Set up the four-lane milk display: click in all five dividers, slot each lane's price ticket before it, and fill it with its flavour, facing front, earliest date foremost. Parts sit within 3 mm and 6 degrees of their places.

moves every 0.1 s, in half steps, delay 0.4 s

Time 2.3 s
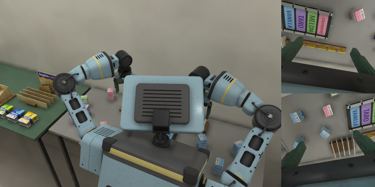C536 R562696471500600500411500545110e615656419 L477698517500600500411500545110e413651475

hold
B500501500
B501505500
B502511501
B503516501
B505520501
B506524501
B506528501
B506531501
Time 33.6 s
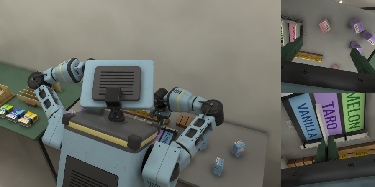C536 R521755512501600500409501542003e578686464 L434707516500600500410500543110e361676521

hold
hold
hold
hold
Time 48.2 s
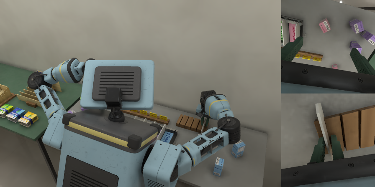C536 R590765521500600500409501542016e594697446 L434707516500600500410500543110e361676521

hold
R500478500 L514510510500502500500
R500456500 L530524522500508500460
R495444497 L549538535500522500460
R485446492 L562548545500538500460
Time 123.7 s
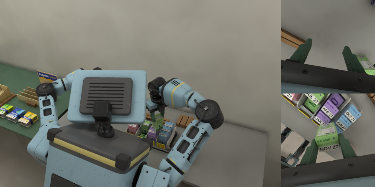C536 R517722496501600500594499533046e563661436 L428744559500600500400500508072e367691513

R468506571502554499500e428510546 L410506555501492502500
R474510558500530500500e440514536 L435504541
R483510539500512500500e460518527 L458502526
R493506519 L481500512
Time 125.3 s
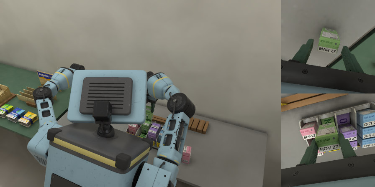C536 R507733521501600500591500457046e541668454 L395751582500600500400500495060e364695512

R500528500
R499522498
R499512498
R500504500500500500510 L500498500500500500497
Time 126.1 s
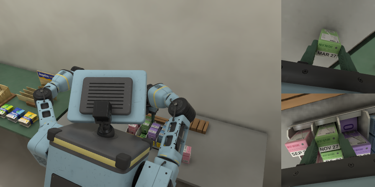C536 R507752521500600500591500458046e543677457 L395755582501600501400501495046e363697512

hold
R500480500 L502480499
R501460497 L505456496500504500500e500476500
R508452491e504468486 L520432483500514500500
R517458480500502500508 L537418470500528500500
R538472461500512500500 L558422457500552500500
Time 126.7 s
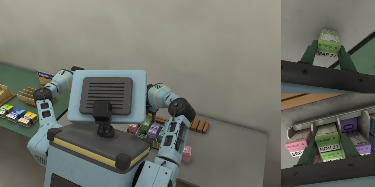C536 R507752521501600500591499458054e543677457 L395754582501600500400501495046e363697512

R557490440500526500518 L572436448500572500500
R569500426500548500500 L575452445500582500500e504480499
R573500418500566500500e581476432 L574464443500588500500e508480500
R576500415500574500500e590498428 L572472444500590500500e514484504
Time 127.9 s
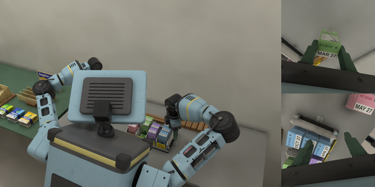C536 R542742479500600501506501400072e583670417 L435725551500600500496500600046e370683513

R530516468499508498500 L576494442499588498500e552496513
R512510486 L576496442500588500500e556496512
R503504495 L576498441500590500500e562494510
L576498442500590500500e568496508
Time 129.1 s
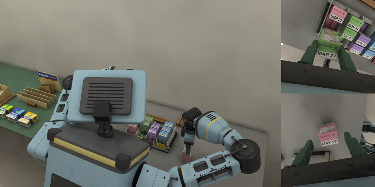C536 R557746462500600500471500404072e593679396 L487724510500600500594500466046e412681517

hold
hold
L500500500499500498500
hold
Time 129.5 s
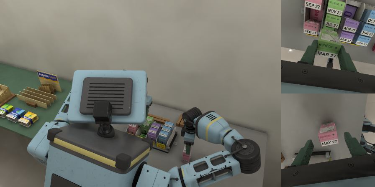C536 R557746462500600500470500405072e593679396 L496725503499600500590501457046e421681515

R498502501 L500502500
R492510502 L500514500
R489520504500500500493 L500530500
R490528503 L498552501
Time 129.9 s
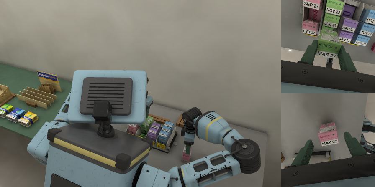C536 R557746462500600500470500405072e593679396 L496725503500600500590500457046e421681515

R496532501500500500492 L498568501
R498530501 L500574500e500532508
R500522500 L502572499
L500558500
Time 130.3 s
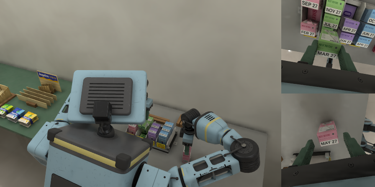C536 R555750463500600500470500405065e593680398 L496731503500600500590500457046e421685516

R500502500500500500484 L500540500
L500528500
L500522500
hold
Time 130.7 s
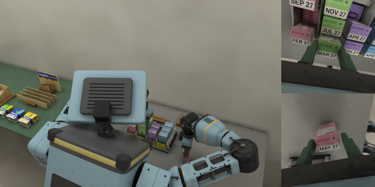C536 R555755463500600500470500405060e593683399 L496747503500600499590500457046e421692517

R500500500500500500497 L499502498500500500508
hold
L500500500
hold
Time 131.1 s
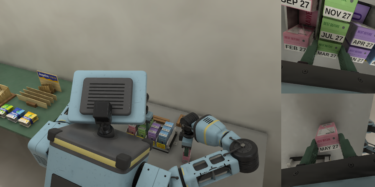C536 R555755463500600500470500405046e593683399 L496752503500600499590499457046e421695518

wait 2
R500482500 L500478500
R498460501 L500458500
R495430504500496500500e492464494 L492444500e492466496
R488410510500488500500 L480446502500498500512e479466500
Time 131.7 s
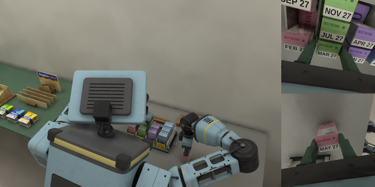C536 R555755463500600500470500405046e593683399 L496752503500600499590499457054e421695518

R470400524500472500500 L449462510500486500500e448480508
R451406536500458500500e477472547 L415488516500472500516e418494511
R433422553500448500500e470480570 L398500522500450500500e399498511
R419446563500442500500 L394506523500430500500e394500502
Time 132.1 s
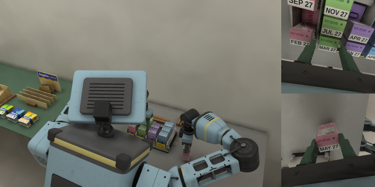C536 R554744463500600500472500404046e591676399 L495742503500600500590499457054e419689517

R411470570500440500500 L393508521498418501500e391502494
R408486573500440500500 L393510521498414501500e389504487
R406496576500440500500 L393510521501414502500e393506479
R406498576502440499500 L395508520501414502500e397506472
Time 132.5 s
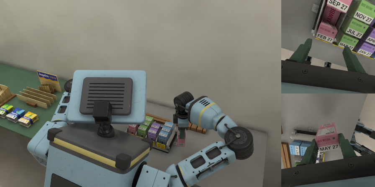C536 R543725473500600500506500400046e584670413 L477740507501600500599499485072e398688519

R408500573502440499500 L395508520500414500500e396510463
R408500573501442502500 L395506520500414500500e400512456
R408502573501444502500 L393510521498414501500e407516450
R410504572502448499500 L395508520498414501500e409518443
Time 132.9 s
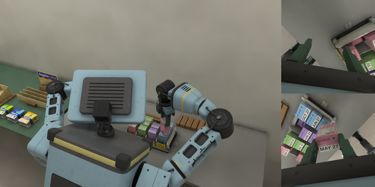C536 R523722490501600500550499413046e570668434 L454742511501600500588499548072e373690515

R417502568502460499500 L395506520500414500500e415516437
R428506558500474500500 L393510519501418502500
R449506543502488499500 L397508520501434502500
R469510529 L405508517498454501500
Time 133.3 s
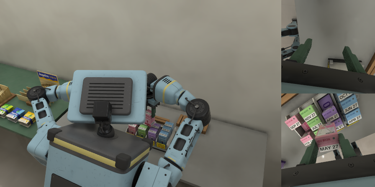C536 R503722506500600500582500443046e550671451 L430743516501600500540500592072e351693504

R488506514 L428506512498474501500
L452504509501490502500
R503498501 L477500505
L492500502
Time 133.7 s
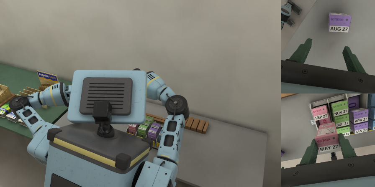C536 R488724518501600500591499458046e535675458 L408745521501600500485500599072e335698489

hold
hold
R500514500 L508508500500498500500
R500532500 L515520500500498500493
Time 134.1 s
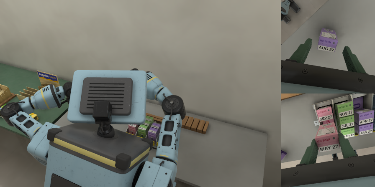C536 R488724519501600501591499458046e534675459 L399746523501600500477500597072e332699485

R502554499 L511530501
R502568499 L505532503500500500488
R500574500 L503528501
R500572500 L500522500
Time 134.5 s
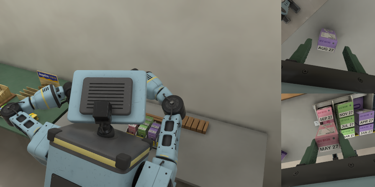C536 R488727519501600501591499458046e535676459 L400747523500600500476500597072e333700486

R500558500
R500540500 L499502498500500500484
R500528500
R497522499 L500500500
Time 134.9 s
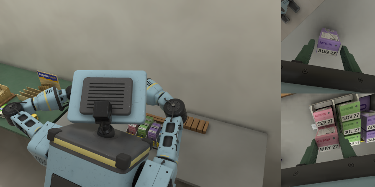C536 R488742519501600501591499458046e537684461 L401754523500600500476500597060e333700487

hold
R500502500500500500508 L500500500500500500497
hold
hold
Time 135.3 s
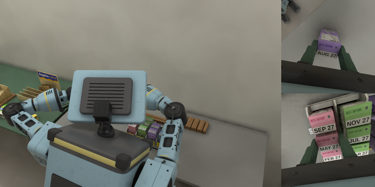C536 R488750519501600501591499457046e537687461 L401755523500600500476500597046e333701486

hold
hold
hold
R500480500 L502478499
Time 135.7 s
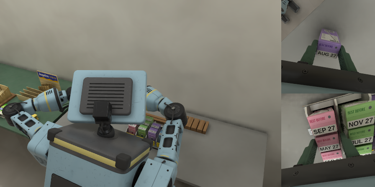C536 R488752519501600501591500458054e537688461 L401755523500600500476500597046e333701486

R502458499 L510454499500502500500
R508448493 L533428498500512500500
R520454485500500500511 L558414497500526500500e539468544
R551470467 L585420496500546500500e559456561
R579488450500500500517 L605434494500562500500
R596496438 L617450493500572500500
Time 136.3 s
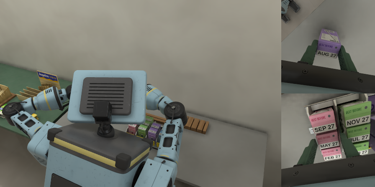C536 R488746519501600501591500457054e538684460 L402748523500600500478500598046e335699489

R604494432e602486437 L621462491500576500500
R607494428e600486425 L621472491500578500500
R607496428e596496418 L622476493500578500500
R607498428498500501500e589504411 L623482493499576498500
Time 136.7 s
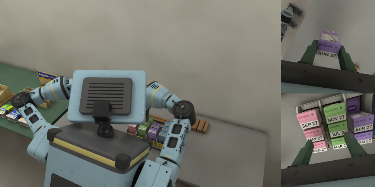C536 R498740512501600501591499458072e549681455 L419733522500600500509500600046e346691500

R607496428e579504406 L623488493499576498500
R607494428e571506400 L623490491502578499500
R607494428e562508397 L621490491502578499500
R607496428 L622494493502576499500
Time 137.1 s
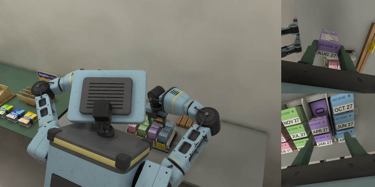C536 R523739494501600501591500458072e576679434 L449726520500600500569501572046e376683515

R607496428 L624496495500576500500e624498495
R602496430 L625498492499574498500e623498484
R592496438497500499500 L623500493501568497500e620502475
R567498454 L618502494502554499500e619504465
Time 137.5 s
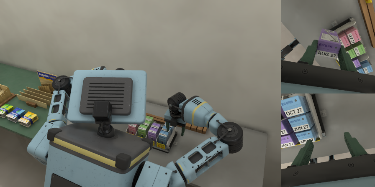C536 R547738478500600501591500458072e590681410 L476724517500600500598500522046e403682518

R543498472 L608502496500536500500e612504456
R521498487 L581504498501518497500e585502463
L552504500e552502473
R498498501 L524502503502500499500e524498484
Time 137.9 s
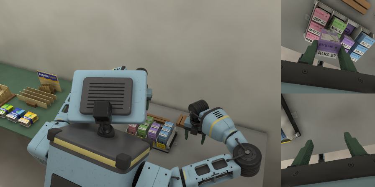C536 R567738463500600500591500458072e595686391 L503724515500600500595500468046e431682512

Le509500495
hold
hold
L499514503
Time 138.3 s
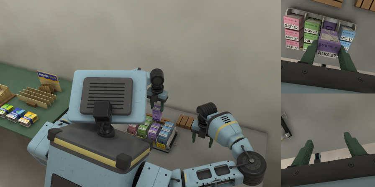C536 R571737460500600500591500458072e596686388 L519725514500600500590500457046e444683505

L501532502
L500552500
L500566500
L500574500e495536510
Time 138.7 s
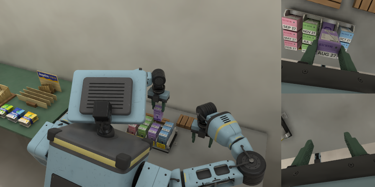C536 R571737460500600500591500458072e596686388 L520725514500600500590500457046e444683506

L498572501e492534509
L498558501e494528506
L500540500e499518503
L501528497
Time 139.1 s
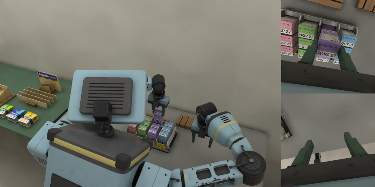C536 R571737460500600500591500458072e596686388 L520737514500600500590500457046e443691508

L499520498
L500512500
L501504502499500498508
hold
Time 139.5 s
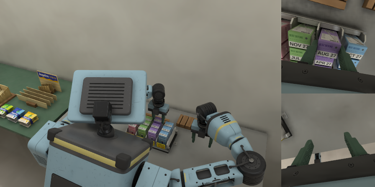C536 R571737460500600500591500458072e596686388 L520749514500600500590500457046e443696509

L500500500500500500500
hold
hold
hold
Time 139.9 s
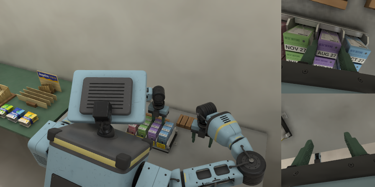C536 R571737460500600500591500458072e596686388 L520752514501600500590499457054e442697509

L500478500
L499452503
L490422509
L482400516
L477390520e486440496
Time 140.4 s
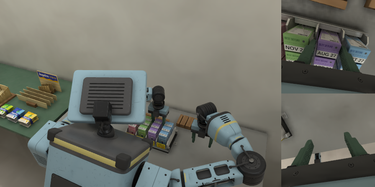C536 R571737460500600500591500458072e596686388 L520751514500600500590500457054e442696509

L475396520e487440493
L482420516
L488450510
L495476504
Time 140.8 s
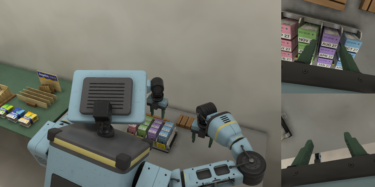C536 R571737460500600500591500458072e596686388 L517733517501600500590499457054e440686509

L499492503
hold
hold
hold
